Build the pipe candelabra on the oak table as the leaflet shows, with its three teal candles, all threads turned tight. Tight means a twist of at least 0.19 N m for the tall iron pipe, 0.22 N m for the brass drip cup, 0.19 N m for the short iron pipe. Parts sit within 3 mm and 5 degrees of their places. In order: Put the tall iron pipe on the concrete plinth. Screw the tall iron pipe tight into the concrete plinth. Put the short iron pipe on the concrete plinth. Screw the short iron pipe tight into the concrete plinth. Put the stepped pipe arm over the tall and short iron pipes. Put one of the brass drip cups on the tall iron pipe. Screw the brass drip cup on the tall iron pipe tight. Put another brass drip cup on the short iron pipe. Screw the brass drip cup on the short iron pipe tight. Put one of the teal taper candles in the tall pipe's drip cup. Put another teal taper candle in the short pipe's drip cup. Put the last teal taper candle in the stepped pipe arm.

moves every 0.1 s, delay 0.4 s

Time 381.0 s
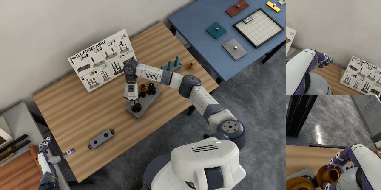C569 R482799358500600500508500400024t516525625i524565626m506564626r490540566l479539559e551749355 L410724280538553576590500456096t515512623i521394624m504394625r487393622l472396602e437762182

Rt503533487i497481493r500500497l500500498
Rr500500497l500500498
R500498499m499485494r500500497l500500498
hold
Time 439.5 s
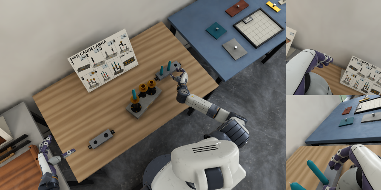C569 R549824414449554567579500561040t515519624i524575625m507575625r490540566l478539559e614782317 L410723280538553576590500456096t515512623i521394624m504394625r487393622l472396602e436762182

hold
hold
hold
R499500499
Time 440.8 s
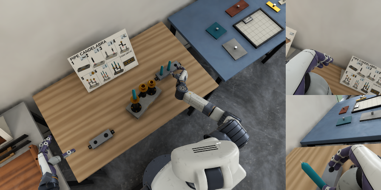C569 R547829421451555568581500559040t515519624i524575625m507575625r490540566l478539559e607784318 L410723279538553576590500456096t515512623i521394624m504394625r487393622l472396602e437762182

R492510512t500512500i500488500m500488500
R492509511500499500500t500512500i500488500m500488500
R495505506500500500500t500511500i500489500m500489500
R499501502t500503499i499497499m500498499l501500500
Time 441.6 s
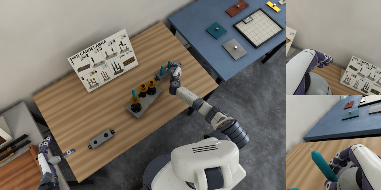C569 R540836430451555568581500559015t515531625i524561626m507562626r490540566l478539559e594784324 L410723280538553576590500456096t515512623i521394624m504394625r487393622l472396602e437762182

Rr500500497l501500498
R500500500r500500497l500500498
R500498500r500500497l500500498
R500486500
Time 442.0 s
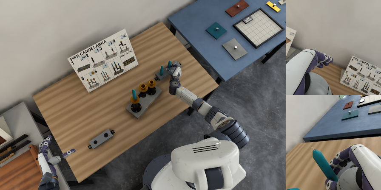C569 R540837430451555568581500559014t515533624i524561625m506562625r490540563l479539556e594784324 L410723280538553576590500456096t515512623i521394624m504394625r487393622l472396602e437762182

R500470500500499500500r500501497l500501498
R500455500500498500500
R501445500500496500500
R501440501500495500500t500510497i500495499r499501499l500501499e527488509
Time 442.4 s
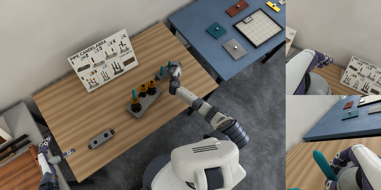C569 R540836430451555568581500559014t515532624i523561625m506562625r490540560l479539554e595784324 L410723280538553576590500456096t515512623i521394624m504394625r487393622l472396602e437762182

R501439500500495500500e525485513
R498438498500495500500e521484514
R493442493500495500500r500501499l500501499e515486512
R484449481501495500500e508492508
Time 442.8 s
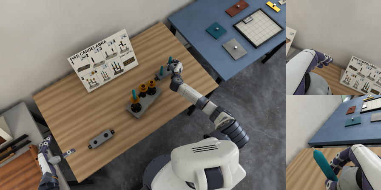C569 R540812430448555565578500563014t515532624i524561625m506562625r490541557l479541552e605781326 L410723280538552576590500456096t515512623i521394624m504394625r487393622l472396602e437762182

R475461468500495500500e500499502
R468477458500495500500e492507495
R464490454500495500500e486512490
R463499452500495501500e483514487
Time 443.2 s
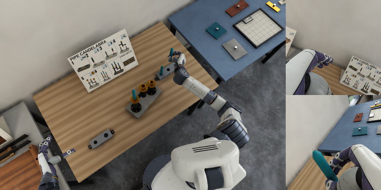C569 R538790427444555562574500567014t515532624i524560625m506562625r490542556l478542551e611775331 L410723280538553576590500456096t515512623i521394624m504394625r487393622l472396602e437762182

R463501452500495501500e481514486
R463503452500495500500e479514485
R467506458500496500500e481512486
R478515472500497500500
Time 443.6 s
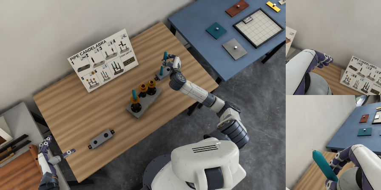C569 R522781406439555557568500573014t515532624i524560625m506562625r490542556l478542551e606780327 L410723280538553576590500456096t515512623i521394624m504394625r487393622l472396602e436762182

R490522487500498500500
R497517496
hold
hold
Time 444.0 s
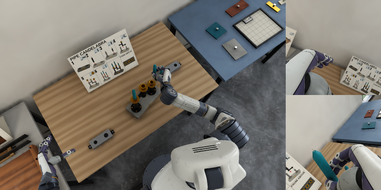C569 R509783390436555553564500577014t515532624i524560625m506562625r490542556l478542551e599785321 L410723280538553576590500456096t515512623i521394624m504394625r487393622l472396602e437762182

R500500500
hold
R501502501
R502503501
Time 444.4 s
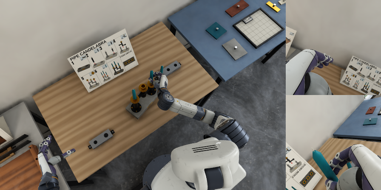C569 R508789388435555553563500578014t515532624i524560625m506562625r490542556l478542551e599785319 L410723280538553576590500456096t515512623i521394624m504394625r487393622l472396602e437762182

R502504501
R501505501
R500506500
R500505499
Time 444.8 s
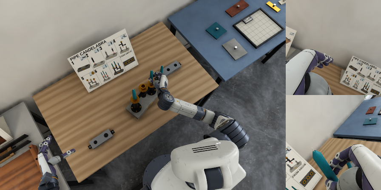C569 R508789388435555553563500578014t515532624i524560625m506562625r490542556l478542551e599785319 L410723280538553576590500456096t515512623i521394624m504394625r487393622l472396602e437762182

R500505499
R500506500
R500506500
R500505500
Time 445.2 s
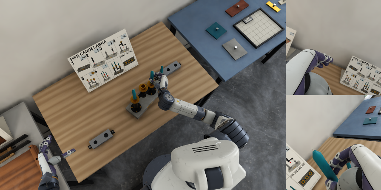C569 R508792388435555553563500578014t515532624i524560625m506562625r490542556l478542551e600786318 L410723280538553576590500456096t515512623i521394624m504394625r487393622l472396602e437762182

R500505500
R500505500
R500505500
R500505500e502499502
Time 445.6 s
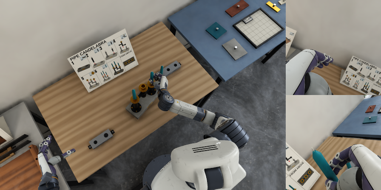C569 R508794388435555553563500578014t515532624i524560625m506562625r490542556l478542551e600786317 L410723280538553576590500456096t515512623i521394624m504394625r487393622l472396602e437762182

R500505500
R500505500
hold
hold
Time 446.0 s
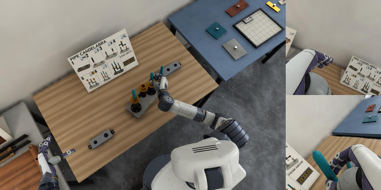C569 R508797388435555553563500578014t515532624i524560625m506562625r490542556l478542551e600786317 L410723280538553576590500456096t515512623i521394624m504394625r487393622l472396602e437762182

Rt501508498i499496499m500496499r500501500
Rt500503500i500499500m500499500
Rt500499500i500501500m500501500r500499500
Rt500497500i500503500m500503500r500499500
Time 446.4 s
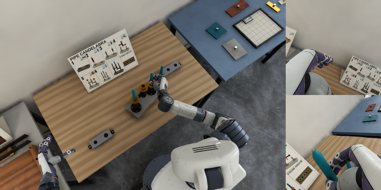C569 R508798388435555553563500578013t515532624i524560625m506562625r490542556l478542551e601786317 L410723279538553576590500456096t515512623i521394624m504394625r487393622l472396602e437762182

Rt500495500i500505500m500505500
Rt500488500i500512500m500511500r500499504l500498504
Rt500491500i500510500m500508500l500499503
R501499500t500497500i499503500m500502500r500499507l501498506
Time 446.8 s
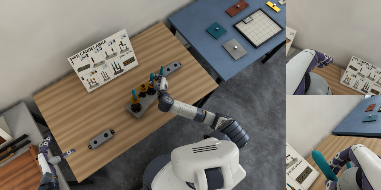C569 R508798388435555553563500578017t515531624i524562626m507563625r490542556l478542551e601786317 L410723280538553576590500456096t515512623i521394624m504394625r487393622l472396602e437762182

R509493494t500498500i499503500m500502500l500500503
R519486486r500500504l500500503
R531485484499502500500r500500502l500500502
R540491489499505499500r500500502e532492492
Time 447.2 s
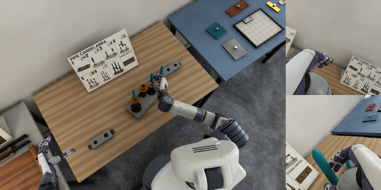C569 R508798388435555553563500578036t515521624i524573626m507573625r490541560l478541554e601786317 L410723280538553576590500456096t515512623i521394624m504394625r487393622l472396602e437762182

R537511506499507499500e526492495
R529532524499508498500l501500501e513495498
R522545535499509498500e500500501
R518547538499509498500l500499501e492503503
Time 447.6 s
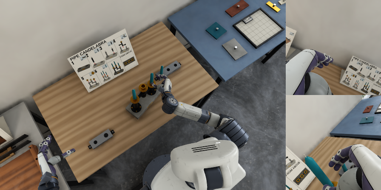C569 R518793383436556554565501576039t515520624i523575626m507574625r490540565l478540558e611784313 L410723280538553576590500456096t515512623i521394624m504394625r487393622l472396602e437762182

R515545536498508499500l500499501e486504505
R513543534498508499500e481504507
R506534529499507499500e478504509
R499526523499505499500
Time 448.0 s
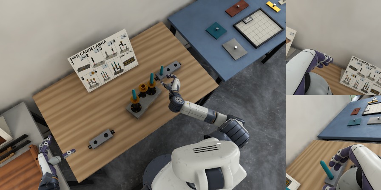C569 R531807394445558560573500568039t515520624i523575626m507574625r490540566l479540559e613783314 L410723280538553576590500456096t515512623i521394624m504394625r487393622l472396602e436762182

R496515513
R498505504
hold
hold
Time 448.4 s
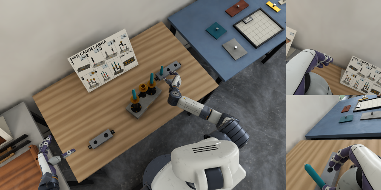C569 R535823407452560564580500560039t515520624i523575626m507574625r490540566l479539560e605785317 L410723280538553576590500456096t515512623i521394624m504394625r487393622l472396602e437762182

hold
hold
R495506507
R491511512
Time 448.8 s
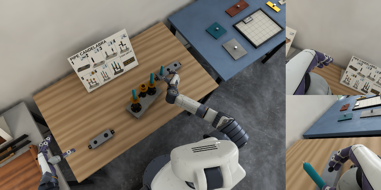C569 R535826410453560564581500559039t515520624i523575626m507574625r490540566l479539560e603785317 L410723280538553576590500456096t515512623i521394624m504394625r487393622l472396602e437762182

R489513515
R489514515
R490513514
R491512512t500506500i500493500m500494500
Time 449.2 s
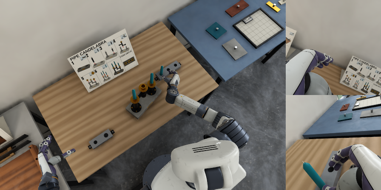C569 R533828411453560564581500559039t515520624i523575626m507574625r490540566l479539560e600785319 L410723280538553576590500456096t515512623i521394624m504394625r487393622l472396602e437762182

R492511511t500512500i500487500m500488500
R493509510i500487500m500487500
R495505506t500511500i500493500m500492500
Rt500503500i500494500m500494500
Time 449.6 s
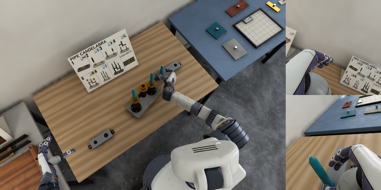C569 R529833418453560564581500559039t515520624i523574626m507574625r490540566l479539560e592785322 L410723280538553576590500456096t515512623i521394624m504394625r487393622l472396602e437762182

Rt500500499i500498499m499498499
Rt500504498i499496498m499495497r500500498l500500498
Rt501511496i499496498m499495497r500500497l501500497
R500501501500499500500t501512497
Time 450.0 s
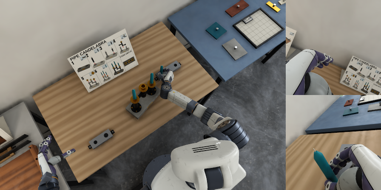C569 R526836421453560565581500559016t515531625i524562626m507562626r490540566l479539560e588785324 L410723280538553576590500456096t515512623i521394624m504394625r487393622l472396602e437762182

Ri500496499m500495498r500500497l501501497
Ri500495499r500500497
R500498499t500510497l500500498
R500486500r500500497l500500498e507498503
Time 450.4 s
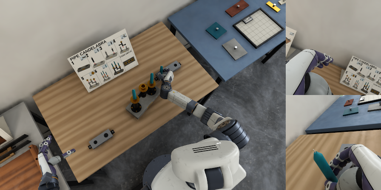C569 R526836421453560564581500559014t516531624i523559625m506560625r490540564l479539558e588785324 L410723280538553576590500456096t515512623i521394624m504394625r487393622l472396602e437762182

R500471500e513497504
R502457496500499500500r500501497l500501498e519496502
R503448490500498500500e524496500
R505444486500497500500e526495501
